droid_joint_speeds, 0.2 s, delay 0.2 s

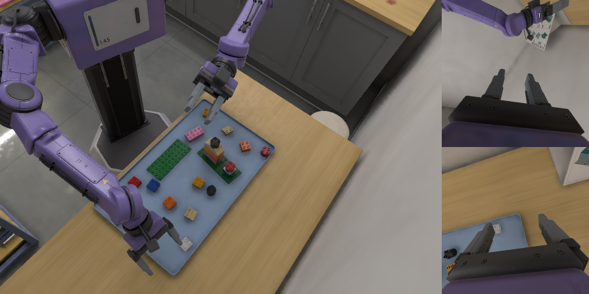R joints 100 27 59 53 93 50 0, 767 -247 124, 54 11 -83, 19 -98 0, 94. L joints 111 44 76 105 12 0 -64, 592 -23 393, 52 -85 -5, 78 49 -39, 44. Torso joints 780. Base. Camera 942 -298 1030, -34 36 -87, 59 80 10

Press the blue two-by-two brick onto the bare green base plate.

[0.01, 0.01, -0.01, 0.02, -0.01, 0.00, 0.02, 0.00, -0.01, -0.16, -0.06, -0.10, 0.27, 0.24, 0.29, 0.53, 0.000, 0.000, 0.000, 0.00]
